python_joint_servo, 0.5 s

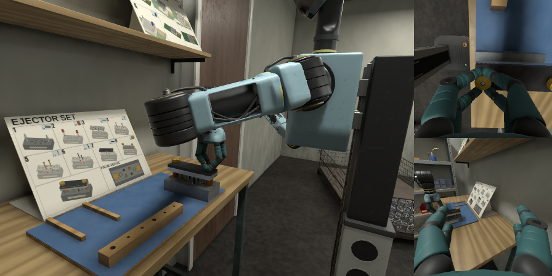R joints 11 30 33 100 -71 92 -147, 473 -320 1157, 46 89 -7, 89 -46 2, 112, tips 19 -66 131, 19 66 131, -19 66 131, -19 -66 131. L joints 67 45 -77 131 -105 98 85, 339 113 980, 1 0 -100, 100 4 1, 0, tips 19 6 130, 19 -8 130, -19 -9 130, -19 10 130. Torso joints 755. Base. Camera 5 774 1226, 46 -87 -20, -88 -47 4
right.servo_j([0.192, 0.523, 0.568, 1.749, -1.247, 1.601, -2.564])
right.gripper.move(0.112)
right.move_thumb(0.019, -0.066, 0.131)
right.move_index(0.019, 0.066, 0.131)
right.move_middle(-0.019, 0.066, 0.131)
right.move_ring(-0.019, -0.066, 0.131)
left.servo_j([1.178, 0.783, -1.343, 2.279, -1.825, 1.705, 1.482])
left.gripper.move(0.000)
left.move_thumb(0.019, 0.006, 0.130)
left.move_index(0.019, -0.008, 0.130)
left.move_middle(-0.019, -0.009, 0.130)
left.move_ring(-0.019, 0.010, 0.130)
torso.move(0.755)
base.move(0.000, 0.000, 0.000)

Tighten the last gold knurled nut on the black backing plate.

right.servo_j([0.191, 0.523, 0.569, 1.750, -1.247, 1.601, -2.564])
left.servo_j([1.246, 0.794, -1.406, 2.276, -1.790, 1.660, 0.206])
left.move_thumb(0.019, -0.001, 0.127)
left.move_index(0.019, 0.003, 0.125)
left.move_middle(-0.019, 0.002, 0.125)
left.move_ring(-0.019, -0.003, 0.125)
